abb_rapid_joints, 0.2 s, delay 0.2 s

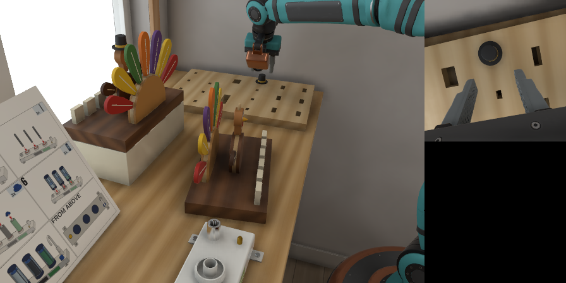R joints 30 6 94 -17 70 -117, 635 -400 95, 1 -32 -95, -100 -4 0, 52. Base. Camera 395 855 554, 27 -82 -51, -95 -33 3
MoveAbsJ [29.8,6.1,94.5,-17.1,70.0,-117.4], vmax, fine, tool0;
g_MoveTo 51.9;
Set_base [0.0,0.0,0.0];

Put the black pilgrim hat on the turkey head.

MoveAbsJ [32.5,8.6,93.1,-17.9,67.2,-118.8], vmax, fine, tool0;
